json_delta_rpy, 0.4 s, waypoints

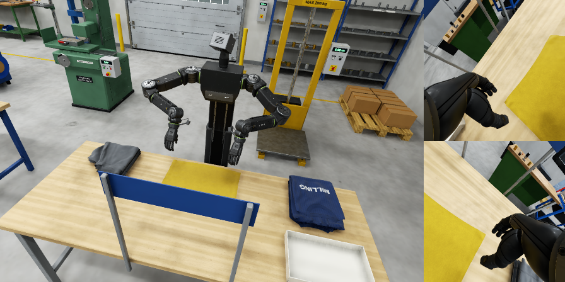R 528 -185 276, -20 1 -98, 98 -8 -20, 50, tips 13 9 104, 18 71 105, 4 71 105, -10 71 103, -24 73 91. L 548 175 277, -20 6 -98, -94 25 21, 50, tips 13 -8 105, 17 -71 105, 4 -71 105, -10 -71 102, -22 -70 93. Base. Camera 1616 210 1155, -80 -13 -58, -20 98 7

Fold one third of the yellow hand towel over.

{"right": {"position": {"x": -1.6, "y": 5.9, "z": -3.0}, "rotation": {"roll": 0.0, "pitch": 0.1, "yaw": -1.0}, "grip": 0.59, "thumb": {"thumb_x": 0.0, "thumb_y": 2.0, "thumb_z": 0.0}, "index": {"index_x": 0.0, "index_y": -2.0, "index_z": 0.0}, "middle": {"middle_x": 0.0, "middle_y": -0.2, "middle_z": 0.0}, "ring": {"ring_x": 0.0, "ring_y": -1.0, "ring_z": 0.0}, "little": {"little_x": 0.0, "little_y": -3.0, "little_z": 0.0}}, "left": {"position": {"x": 1.3, "y": 0.9, "z": -3.7}, "rotation": {"roll": 0.2, "pitch": -0.4, "yaw": -0.5}, "grip": 0.59, "thumb": {"thumb_x": 0.0, "thumb_y": -2.0, "thumb_z": 0.0}, "index": {"index_x": 0.0, "index_y": 2.0, "index_z": 0.0}, "middle": {"middle_x": 0.0, "middle_y": 2.0, "middle_z": 0.0}, "ring": {"ring_x": 0.0, "ring_y": 2.0, "ring_z": 0.0}, "little": {"little_x": -0.7, "little_y": -3.3, "little_z": -1.1}}, "base": {"forward": 0.1, "left": 0.0, "turn_left": 0.0}}
